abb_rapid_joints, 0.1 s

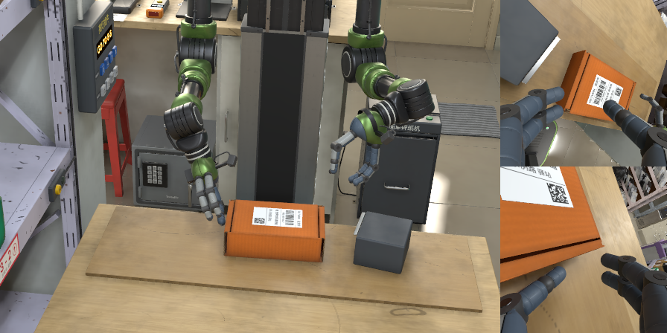R joints -3 -1 93 25 -82 -4, 569 -101 78, 73 37 -57, 67 -22 71, 40, tips 0 -29 146, 12 28 147, -12 28 147. L joints 19 -5 110 70 -84 95, 514 184 187, 39 -40 -83, 28 -81 52, 45, tips 0 31 146, 12 -30 147, -12 -31 146. Torso joints 770. Base. Camera 2180 101 1116, -87 -7 -49, -10 99 4
T_ROB_R: MoveAbsJ [-3.3,-1.4,92.9,24.8,-82.2,-4.1], vmax, fine, tool0;
T_ROB_R: g_MoveTo 39.9;
T_ROB_R: Set_thumb [0.0,-29.1,145.7];
T_ROB_R: Set_index [11.5,28.0,147.1];
T_ROB_R: Set_middle [-11.5,27.7,146.9];
T_ROB_L: MoveAbsJ [18.5,-5.4,110.3,70.0,-83.7,95.5], vmax, fine, tool0;
T_ROB_L: g_MoveTo 45.0;
T_ROB_L: Set_thumb [0.0,31.5,145.8];
T_ROB_L: Set_index [11.5,-30.4,146.6];
T_ROB_L: Set_middle [-11.5,-30.8,146.4];
Set_torso [769.6];
Set_base [0.0,0.0,0.0];

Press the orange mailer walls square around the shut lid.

T_ROB_R: MoveAbsJ [0.5,-5.2,102.7,25.2,-89.3,-5.0], vmax, fine, tool0;
T_ROB_R: g_MoveTo 40.0;
T_ROB_R: Set_thumb [0.0,-29.4,145.6];
T_ROB_R: Set_index [11.5,28.1,147.0];
T_ROB_R: Set_middle [-11.5,27.0,146.9];
T_ROB_L: MoveAbsJ [18.5,-5.5,110.4,70.0,-83.7,95.5], vmax, fine, tool0;
T_ROB_L: g_MoveTo 45.1;
T_ROB_L: Set_thumb [0.0,31.6,145.7];
T_ROB_L: Set_index [11.5,-30.5,146.5];
T_ROB_L: Set_middle [-11.5,-31.5,146.3];
Set_base [0.1,0.0,0.0];
